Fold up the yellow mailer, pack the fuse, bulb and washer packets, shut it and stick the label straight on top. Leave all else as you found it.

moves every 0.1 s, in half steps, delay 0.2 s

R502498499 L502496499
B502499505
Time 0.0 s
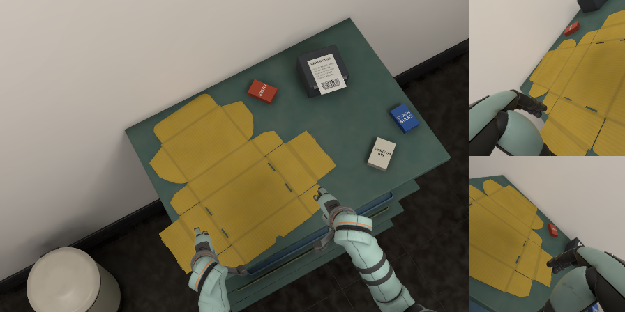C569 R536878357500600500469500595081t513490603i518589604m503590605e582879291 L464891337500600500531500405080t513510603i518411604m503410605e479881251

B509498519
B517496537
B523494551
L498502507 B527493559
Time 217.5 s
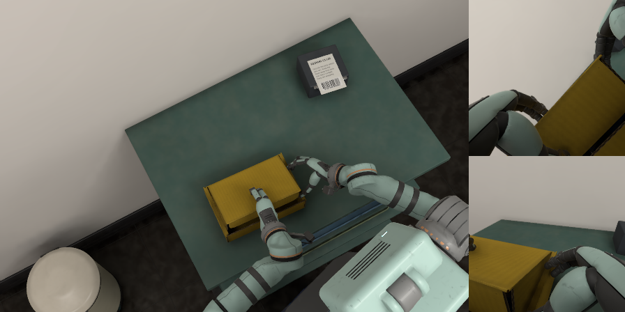C569 R522904388438574474464503593071t516499605i520583605m503582605e624880347 L497900369479587545536549421050t513487605i518425605m504424605e461867279

hold
hold
L503500492486500493500t500497499i500503500
L507500481471500488500t500499500i500501500m500501500
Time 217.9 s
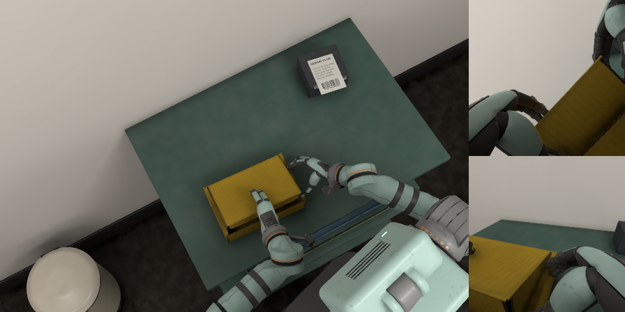C569 R522904388438574474464503593071t516499605i520583605m503582605e624880347 L498900369480587545536549421050t513487605i518426605m504424605e462868278

L507500481466500485500t500501500i500499500m500499500e501498507
L507502483467498484500t500503500i500499500m500498500e501496513
L507504486468500485500t500504500i500498500m500498500
L506504489470500487500t500504500i500498500m500499500
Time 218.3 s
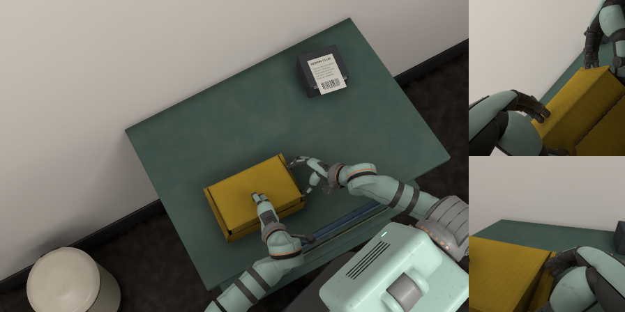C569 R522904388438574474464503593072t516498605i520583605m503582605e624880347 L499901365489596525540527413052t513487605i518424605m504421605e462867279

L503506492470500487500t500508500i500495500m500497500
R499502498 L502510493473500487500t500512500i500492500m500495500
R502494499 L500512494482500492500i500493500
R503484500 L500516497t500507500m500498501
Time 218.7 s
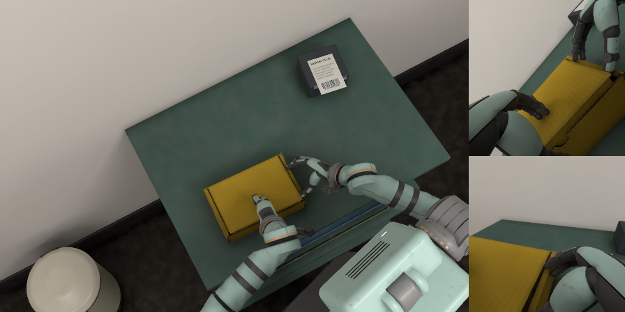C569 R522904387438574473464503593072t515498605i520583605m503582605e624880347 L501902362499600502541503409070t513497605i518416605m503413604e463867282

R512472505t498499500i499497500m501498500 L499522498m500500502
R519468510t500496500i499500500m501500500 L497526497i500501501
R514480507t500497500i500501500 Li500503501m499502502
Li500504501
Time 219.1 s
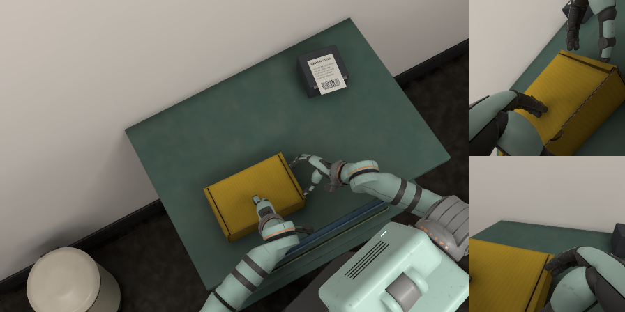C569 R524899389438574473464504593072t513497605i518582605m504582605e626879349 L501904362499600502541502409077t513502605i518414605m504411604e464867282

R499498498m500501500 Li500504500m499503503
Li500503500m500504503
Li500502499m500505502
hold
R498498501 Lm499506502
R497500503 Lm499506502
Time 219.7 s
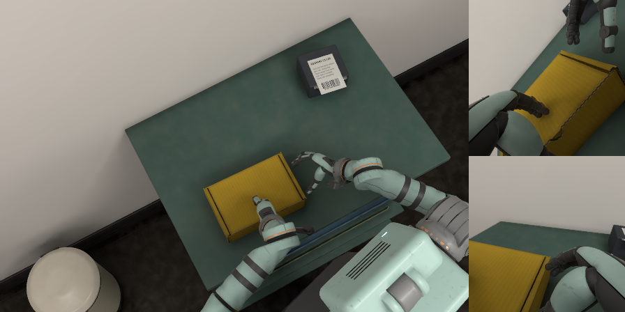C569 R525899389439574473464504593075t512495605i518583605m504583605e627878349 L501904362498600502541503409074t513502605i518419605m504411605e464867282

Li500500501
Lm499507502
hold
Lm499508502
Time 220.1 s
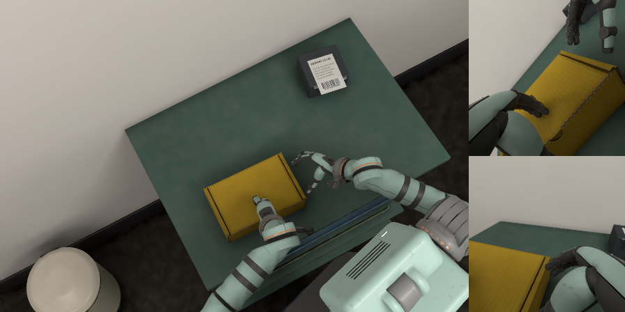C569 R525900389439574473463504593075t512495605i518583605m504583605e627878349 L501904362498600502541503409074t513502605i518419605m504412605e464867282

Re509488519
Re520474541 Lm499509502
R500496500e522468553
Ri500498500m500499500e520464554 Li500499500m499507502
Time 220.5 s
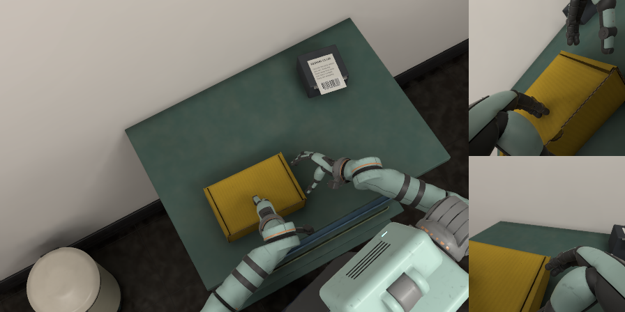C569 R524900389439574473464504593075t512495605i518583605m504583605e629876354 L501904362498600502541503409074t513502605i518419606m503412605e464867282

R519482513509502498500t500506500i500493500m500493500 L497500497t500494500i500505500m500509501
R545462530522508494500t500511500i500488500m500488500e540470503 L497486497t500489500i500510500m500513501
R547466536530512492500i500488500m500488500e532482488 L496480498495508497500t500489500m500512500
R533480538533512492500t500509500i500488500m500488500e513502478 L494482500493522498500t500490500i500509500m500510500
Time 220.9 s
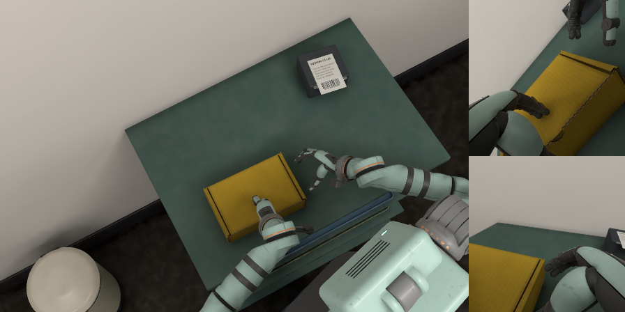C569 R529896393440577480466498594063t513501605i518576605m504577605e636869360 L501903362499600501541501409063t513497605i518424606m503419606e463867282

R524492543533512492500t500510500i500488500m500488500 L491488502492530499500t500495500i500509500m500512500
R521496551533512492500t500510500i500488500m500488500 L488492505492532499500t500496500i500503500m500512500
R522498555535512491500t500509500i500495500m500495500 L490492504492532499500t500497500i500505500m500505500
R525498556536512493500t500510500i500495500m500495500 L490492504492532499500t500497500m500504500e473464508
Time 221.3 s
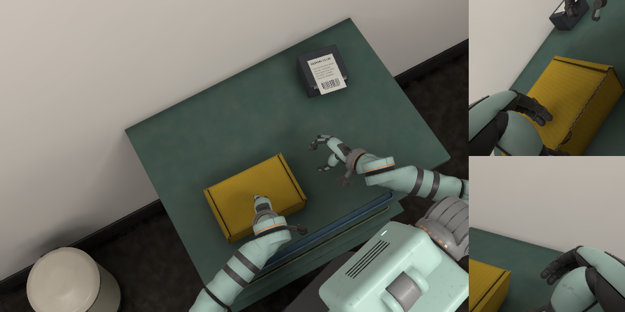C569 R536894404444583506474476593037t513512605i518561605m504562605e637870356 L499901363499600495522495402042t513489605i518434606m503433606e458861284

R523496554534512494500t500505499i500495499m500497499 L490492504492532499500t500501500i500502500m500501500
R522496555533512492500t500501500i500499500m500499500 L491490502492532499500t500495499i500505499m500504499
R522498555535512491500t500503499i500499500m500499500e485516489 L491492502493532501500t500498500i500500499m500501500
R522498555535512491500t501513497i500494498m500496499e482518489 L490492504494532500500
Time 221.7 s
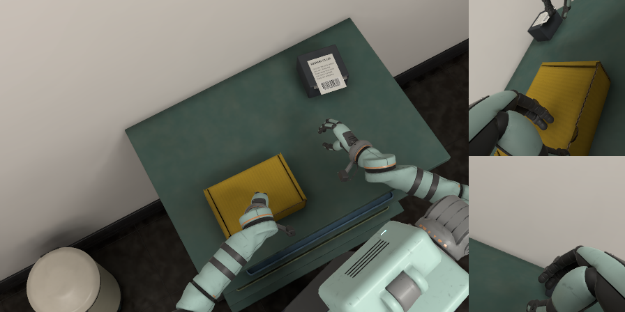C569 R541894418450581532479454586024t513520605i518556605m504557605e635872352 L497899364497599489497489401037t513487605i518437606m503437606e453854286

R522498555534512494500t500501500i500499500m499500500e476520484 L490492504493532498500i500498500m500499500
R522498555534514494500t500499500i500502500m499500500e470524481 L491492502492532499500
R523496557533514492500i500504501 L491492502492532499500
R525498556533512492500 L491492502492532499500
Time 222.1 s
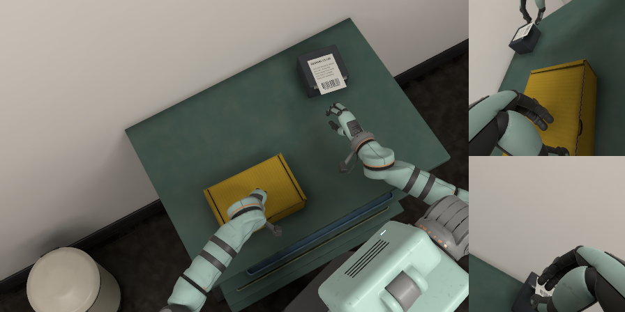C569 R547894433460571558484432572020t513523604i518555605m503557605e631876349 L494898365493598484470482406035t513485605i518437605m503437605e450849288

R521502551533512492500m501500500 L493494501496522501500
R514512543532512494500e448526487
R506534534529510493500e453518501
R500556527523508493500e460510519
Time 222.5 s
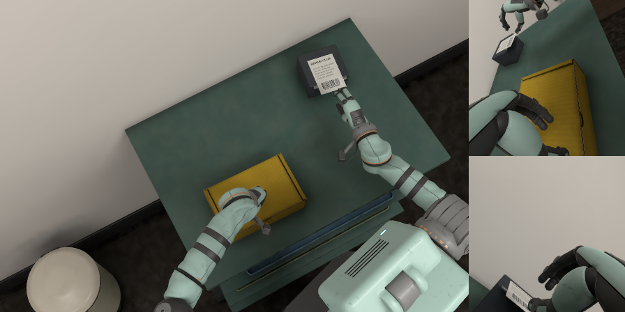C569 R551895444469558575485419557022t513522604i518556605m503557605e621882346 L493898366491598482458480412035t513485605i518437605m503437605e450846290

R495544515514506495500e473504521
R497514503507502499500e488502511
hold
L502496496
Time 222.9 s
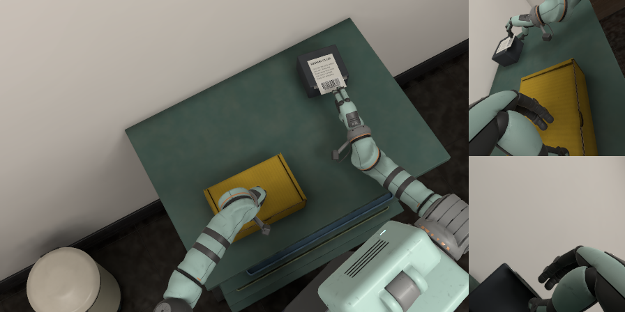C569 R551904449473550582485413548022t513522604i518556605m504557605e615883349 L493898366491598482458480412035t513485605i518437605m503437605e450846290

hold
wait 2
R500494497
hold
hold
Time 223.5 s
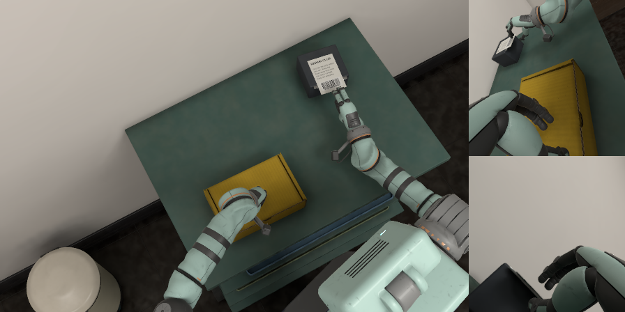C569 R551904449473550582485413548022t513522604i518556605m504557605e615883349 L493898366491598482458480412035t513485605i518437605m503437605e450846290

R495496515
R491498532
R489500533
R491498526
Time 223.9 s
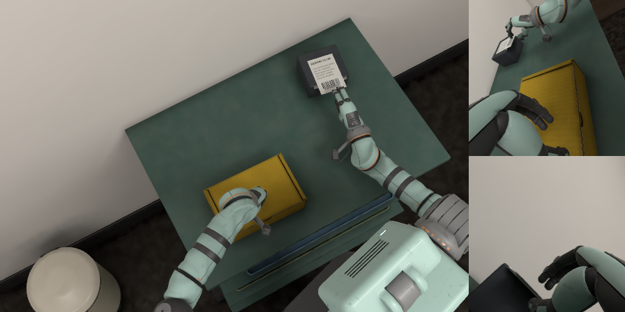C569 R551903451473550582485413548022t513522604i518556605m504557605e614883352 L493897365491598482458480411035t513485605i518437605m503437605e450846290

hold
R500494500
R500494497
hold
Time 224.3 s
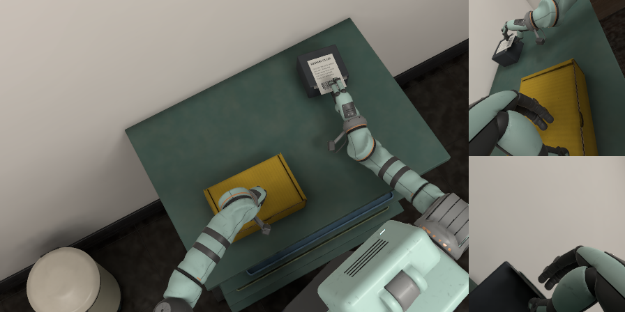C569 R549904456473550582485413548022t513522604i518556605m504557605e612882356 L493898366491598482458480412035t513485605i518437605m503437605e450846290

Rt500501500i500498500m500498500
Rt500504500i500496500m500496500
Ri500496500m500496500 L500498497499500498500
R500494497i500496500m500495500
